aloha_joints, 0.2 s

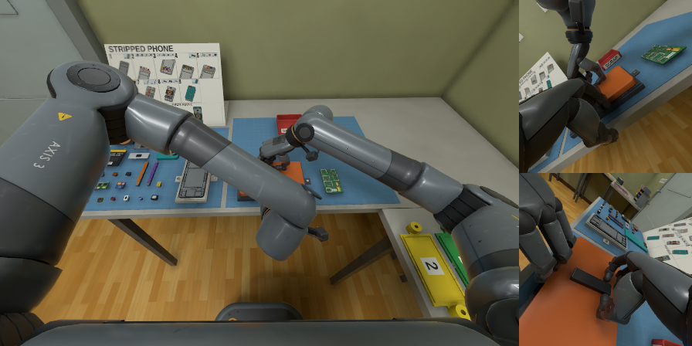R joints 46 47 -49 105 82 -63 -27, 543 -41 832, 0 2 -100, 15 99 2, 12, tips 17 27 107, 26 66 109, 6 44 75, -13 40 67. L joints 95 26 -98 119 -142 90 -57, 409 -55 828, 25 0 -97, -97 -1 -25, 41, tips 17 -17 123, 26 -77 125, 6 -72 123, -15 -78 121. Torso joints 590. Base. Head 0 52. Camera 124 -1 1338, 62 0 -78, -1 -100 0
[1.650, 0.456, -1.713, 2.079, -2.484, 1.572, -0.999, 0.43, 0.017, -0.017, 0.123, 0.026, -0.077, 0.125, 0.006, -0.072, 0.123, -0.015, -0.078, 0.121, 0.795, 0.813, -0.849, 1.826, 1.432, -1.096, -0.480, 0.12, 0.017, 0.027, 0.107, 0.026, 0.066, 0.109, 0.006, 0.044, 0.075, -0.013, 0.040, 0.067, 0.590, 0.000, 0.000, 0.000, -0.005, 0.900]

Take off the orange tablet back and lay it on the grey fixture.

[1.647, 0.463, -1.715, 2.071, -2.483, 1.555, -1.007, 0.49, 0.017, -0.017, 0.123, 0.026, -0.077, 0.125, 0.006, -0.083, 0.126, -0.016, -0.078, 0.121, 0.799, 0.811, -0.847, 1.820, 1.438, -1.101, -0.481, 0.13, 0.017, 0.026, 0.108, 0.026, 0.066, 0.109, 0.006, 0.044, 0.075, -0.013, 0.040, 0.067, 0.590, 0.000, 0.000, 0.000, -0.006, 0.897]
